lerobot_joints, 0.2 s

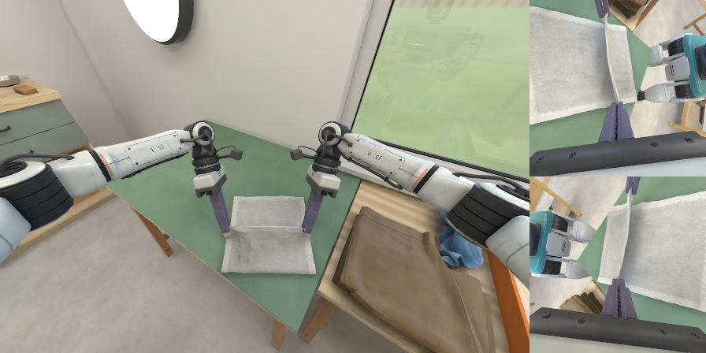R joints 73 23 -74 65 -81 103 -45, 463 -118 70, -44 21 -87, 89 0 -45, 3. L joints 81 23 -89 64 -70 96 -46, 463 111 71, -44 -21 -87, -89 0 45, 3. Torso joints 294. Base. Head 0 41. Camera 154 0 531, 75 0 -66, 0 -100 0
{"right_j1.pos": 72.6, "right_j2.pos": 23.2, "right_j3.pos": -73.7, "right_j4.pos": 64.6, "right_j5.pos": -81.5, "right_j6.pos": 103.3, "right_j7.pos": -44.6, "right_grip.pos": 2, "left_j1.pos": 80.6, "left_j2.pos": 23.2, "left_j3.pos": -88.8, "left_j4.pos": 64.1, "left_j5.pos": -70.2, "left_j6.pos": 95.9, "left_j7.pos": -46.3, "left_grip.pos": 2, "t1.pos": 293.9, "forward.pos": 0.0, "left.pos": 0.0, "turn_left.pos": 0.0, "pan.pos": 0.1, "tilt.pos": 41.2}

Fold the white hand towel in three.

{"right_j1.pos": 72.4, "right_j2.pos": 18.4, "right_j3.pos": -75.1, "right_j4.pos": 53.5, "right_j5.pos": -82.6, "right_j6.pos": 103.6, "right_j7.pos": -50.8, "right_grip.pos": 0, "left_j1.pos": 78.8, "left_j2.pos": 18.3, "left_j3.pos": -89.4, "left_j4.pos": 53.2, "left_j5.pos": -70.6, "left_j6.pos": 97.3, "left_j7.pos": -52.2, "left_grip.pos": 0, "t1.pos": 293.9, "forward.pos": 0.0, "left.pos": 0.0, "turn_left.pos": 0.0, "pan.pos": 0.0, "tilt.pos": 41.2}
